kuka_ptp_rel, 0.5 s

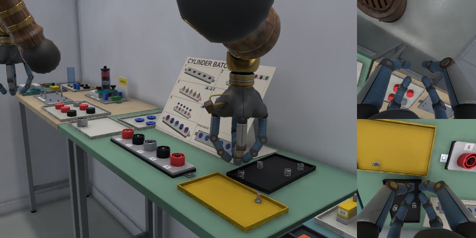R joints 61 54 -103 98 53 -84 -6, 612 -272 60, 0 1 -100, 64 77 1, 23, tips 0 -21 179, 21 0 179, 0 21 179, -21 0 179. L joints -5 29 88 114 -31 -112 -111, 285 658 124, 0 0 -100, -96 26 0, 47, tips 0 33 179, 33 0 179, 0 -34 179, -34 0 179. Torso joints 551. Base. Camera 11 -828 371, 58 77 -26, 80 -60 1

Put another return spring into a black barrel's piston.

R: PTP_REL {A1 0.58, A2 -0.07, A3 -0.53, A4 -2.01, A5 -0.22, A6 1.29, A7 -2.52}
R: GRIP(22.4)
L: GRIP(47.4)
